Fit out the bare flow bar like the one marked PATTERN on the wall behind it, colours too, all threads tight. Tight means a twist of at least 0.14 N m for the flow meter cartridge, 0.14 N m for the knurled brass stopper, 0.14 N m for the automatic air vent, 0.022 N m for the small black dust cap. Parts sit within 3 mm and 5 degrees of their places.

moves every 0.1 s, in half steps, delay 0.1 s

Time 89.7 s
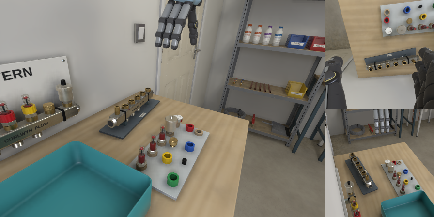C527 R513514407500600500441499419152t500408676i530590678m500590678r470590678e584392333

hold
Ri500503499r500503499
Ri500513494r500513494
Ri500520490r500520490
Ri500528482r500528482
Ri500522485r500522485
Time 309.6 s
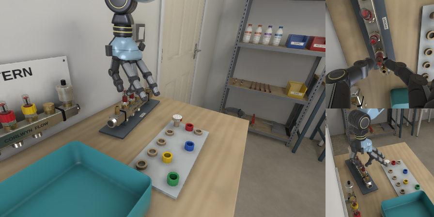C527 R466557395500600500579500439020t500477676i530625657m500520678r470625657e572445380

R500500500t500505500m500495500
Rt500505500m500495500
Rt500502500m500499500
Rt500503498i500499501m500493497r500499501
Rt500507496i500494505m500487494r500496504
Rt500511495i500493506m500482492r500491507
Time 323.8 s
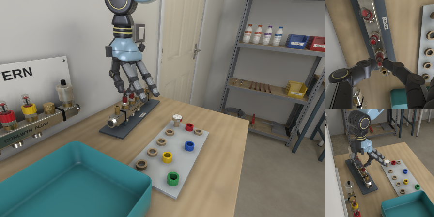C527 R466557395500600500579500439010t500482676i530622659m500515677r470622660e572445380

R500498500500572500500i500491506r500492506
R500498500500590500500i500493505r500492506
R500498500500594500500r500492505
R502498499500594500500i500501499r500492505
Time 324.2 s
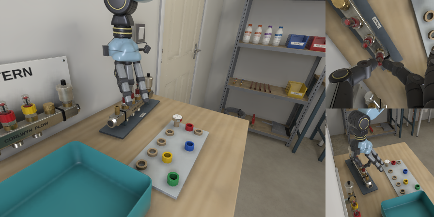C527 R465558395500600500546500411009t500483675i530607671m500515677r470612667e568439375

R502498499500594500500r500492505
R502498499501594502500r500492505
R500498500500594500500e481478474
R500498500500594500500
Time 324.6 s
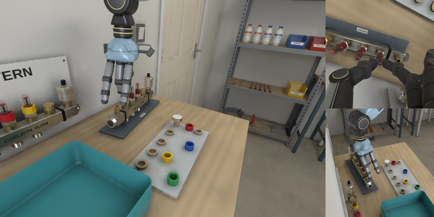C527 R465558395500600500480500402009t500483676i530603673m500515677r470603673e564433369

R500500500500596500500
R502498499500596500500
R500500500500598500500
R500500500500598500500e479484468
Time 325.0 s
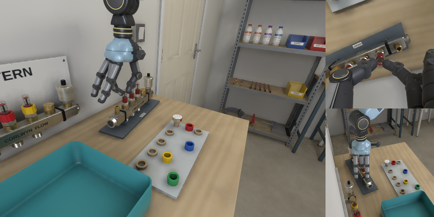C527 R465558395500600500422500438009t500483676i530603673m500515677r470600675e560429363

R502498499502598499500
R500498500500598500500
R501498502501598502500
R501498502500598500500
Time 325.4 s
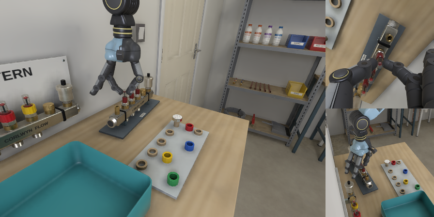C527 R465558395500600500400500504009t500483676i530603674m500515677r470599675e554426356

R501498502500598500500e477490469
R501498502500598500500
R501498502500598500500
R501498502502594499500
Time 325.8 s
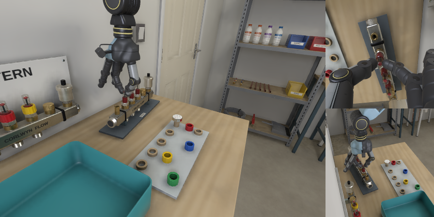C527 R465558395500600500427500569009t500483676i530603674m500516677r470599675e550423349

R501498502502564499500
hold
hold
hold
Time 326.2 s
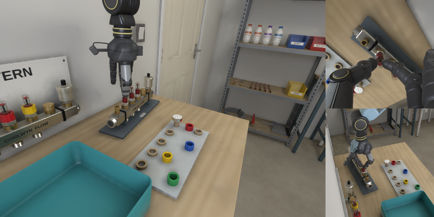C527 R465558395500600500466500594009t500483676i530603674m500515677r470599675e545423344

Rt500506498i500503498m500491497
Rt500501500i500501500m500499500
Rt500499500m500501500
hold
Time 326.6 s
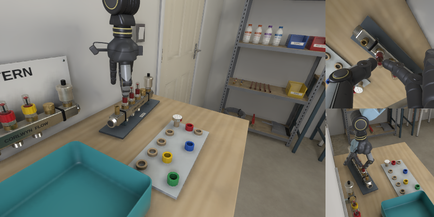C527 R465558395500600500466500594011t500482676i530602674m500516678r470599675e545423344

Rt500500499m500501499
Rt500500499i500498501
Rt500495499i500501499m500505500r500503498
Rt500494500i500512492r500513492
Rt500494500i500518488r500519487
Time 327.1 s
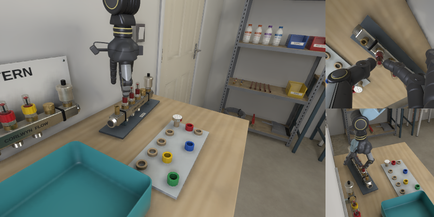C527 R466558395500600500465500594015t500480676i530602674m500518677r470600675e546423344

Rt500497500i500517487r500519487
R502500499500482500500t500499500i500509493r500513490
R502498499500446500500i500505496m500501500r500508494
R500498500500414500500i500508493r500504496e528504534
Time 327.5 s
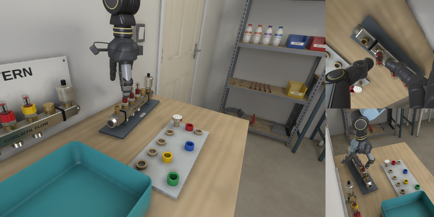C527 R466558395500600500461500592024t500475676i530617663m500522678r470620661e546423344

R500496500500402500500i500505495
R500498500500402500500r500502498
R500496500499402498500i500503498r500503497
R499496498499402498500i500503497r500503497
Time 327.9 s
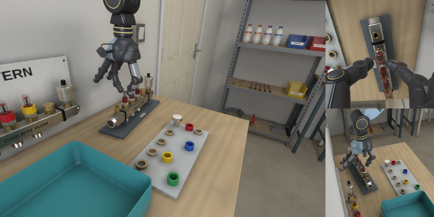C527 R466557395500600501413500549025t500475676i530621660m500522678r470620661e551423351

R498496501500402500500i500505496r500505496
R500498500500402500500i500502498r500503497
R500500500499402498500e527520540
R500500500499402498500r500505496
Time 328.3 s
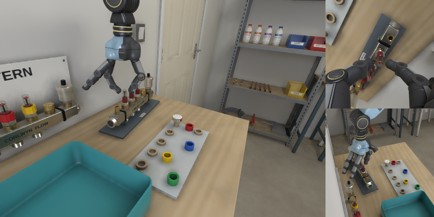C527 R465556395500600501402500480025t500475676i530625657m500522678r470621660e556426357

R501500502500402500500r500505496
R502500499500404500500
R499500498500406500500
R500502500499406498500
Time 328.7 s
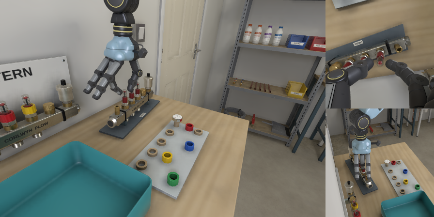C527 R466556395500600501439500421025t500475676i530625657m500522678r470624658e562430365

R500502500499406498500
R500502500500406500500e522530533
R500504500500408500500
R501504502500408500500
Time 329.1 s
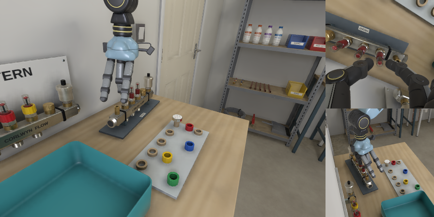C527 R465557395500600500503500400025t500475676i530625657m500522678r470625657e566435371

R499502498500408500500
R499504498500408500500e525544539
R500504500499420498500e527552542
R503504503500454500500
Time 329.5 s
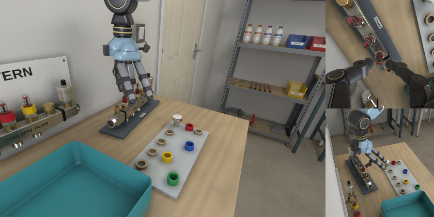C527 R465557395500600500565500424025t500475676i530625657m500523678r470625657e570442377

hold
R499498496
Rt500502500m500498500
Rt500505500m500496500
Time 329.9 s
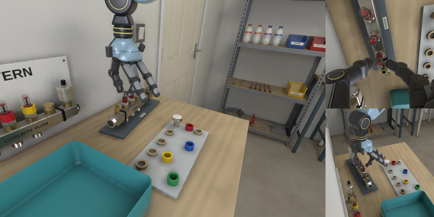C527 R466557395500600501579501439025t500475676i530625657m500523678r470625657e572445380

hold
Rt500505500m500496500
Rt500505500m500496500
Rt500505500m500496500
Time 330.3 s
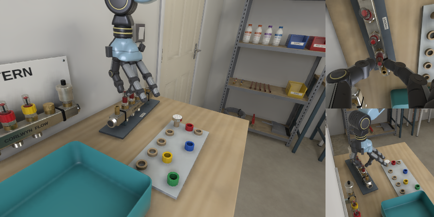C527 R466557395500600500579501439016t500479676i530625657m500519678r470625657e572445380

Rt500502500m500496500
Rm500499499
Rt500505498i500496503m500492497r500498502
Rt500510496i500493506m500486494r500494505
R500500500499510498500t500512495i500493506m500484493r500493506e494492492
